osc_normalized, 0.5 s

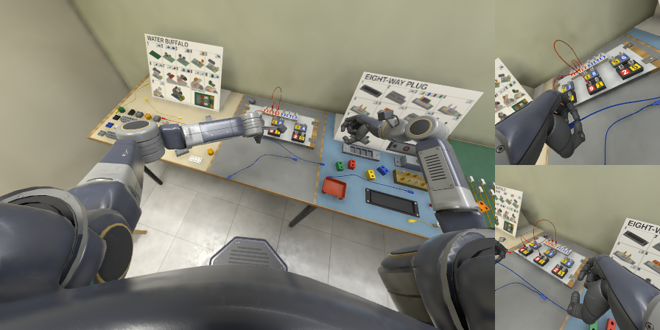R 554 -313 214, 1 50 -86, 100 -1 0, 12, tips 17 28 107, 18 66 108, 6 43 74, -10 40 66, -21 39 60. L 585 -1 119, 0 -6 -100, -100 4 0, 0, tips 18 -37 106, 20 -53 107, 6 -45 62, -10 -43 56, -22 -42 51. Base. Camera 100 5 731, 49 5 -87, 9 -100 0

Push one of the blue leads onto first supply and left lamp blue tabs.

[-0.005, 0.005, -0.149, 0.000, 0.000, 0.000, 0.74, 0.000, 0.000, 0.000, 0.000, 0.000, 0.000, 0.000, 0.000, 0.000, 0.000, 0.000, 0.000, 0.000, 0.000, 0.000, -0.106, -0.258, 0.650, -0.092, 0.002, 0.022, 1.00, 0.000, 0.000, 0.000, 0.000, 0.000, 0.000, 0.000, 0.000, 0.000, 0.000, 0.000, 0.000, 0.000, 0.000, 0.000, 0.000, 0.000, 0.000]
